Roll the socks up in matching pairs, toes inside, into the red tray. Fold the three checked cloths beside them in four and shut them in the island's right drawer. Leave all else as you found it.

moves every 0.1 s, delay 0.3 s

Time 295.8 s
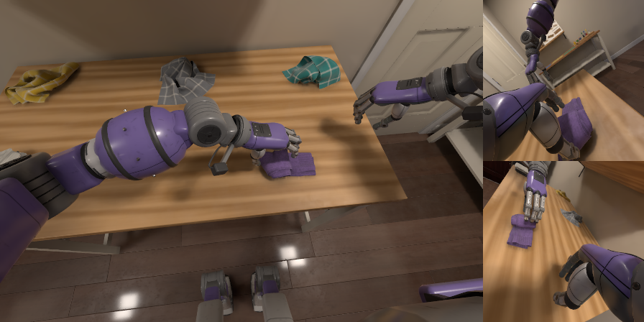C563 R584605332500600499413500549029t515525624i521569625m504569625r488570621e623528258 L522613309525597505405526483078t515500624i521407625m504407625r487406621e419575275 E494563

L501509500500500501500
L501510500500500501500
L500509500500500501500
hold
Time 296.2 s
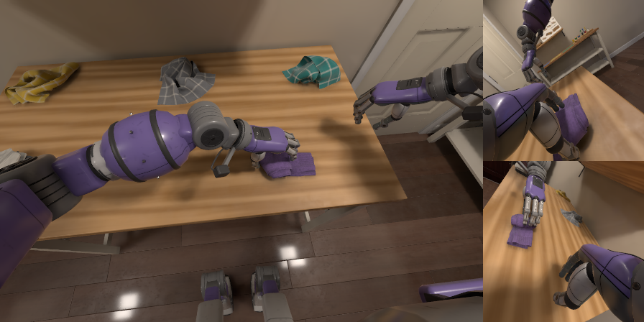C563 R584605332500600499413500549029t515525624i521569625m504569625r488570621e623528258 L522617309523597504404524482078t515500624i521407625m504407625r487406621e420576274 E494563

L500502500
hold
hold
hold
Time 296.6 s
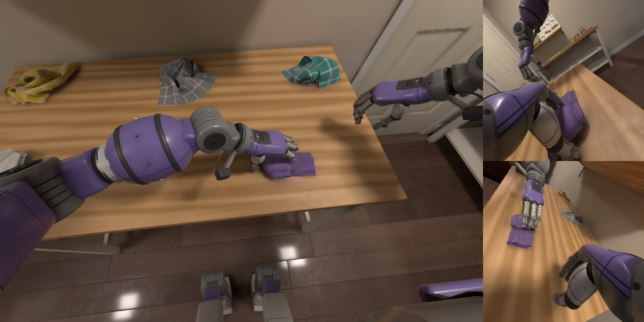C563 R584605332500600499413500549029t515525624i521569625m504569625r488570621e623528258 L522620309522597504404523482078t515500624i521407625m504407625r487406621e421576274 E494563

L500500500500500499500t500494500i500507500m500506500r500506500
L500499500501500497500t500489500i500512500m500512500r500512500
L500499501501500496500t500488500i500513500m500512500r500512500
L500500500501500495500t500489500i500513500m500512500r500512500
L500500500501500495500t500490500i500512500m500512500r500512500
L500500500501500496500t500490500i500512500m500511500r500512500
L501500500500500496500t500490500i500511500m500511500r500512500
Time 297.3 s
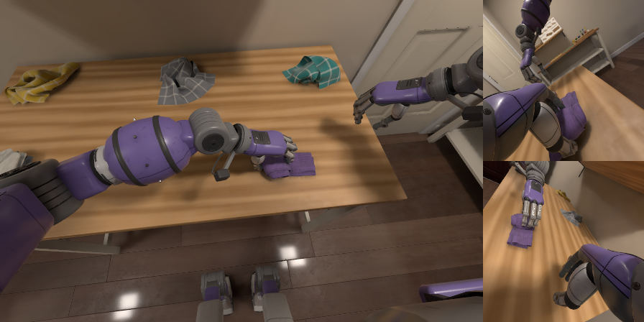C563 R584605332500600499413500549029t515525624i521569625m504569625r488570621e623528258 L522619309526596505405527483054t515489624i521420625m504419625r487418621e419577273 E494563

L501501500500500496500t500490500i500505500m500504500r500505500
L500501500501500496500t500490500i500504500m500505500r500505500
L500500500501500496500t500495500m500504500
L500501500501500496500t500499500i500501500m501500500r500504500
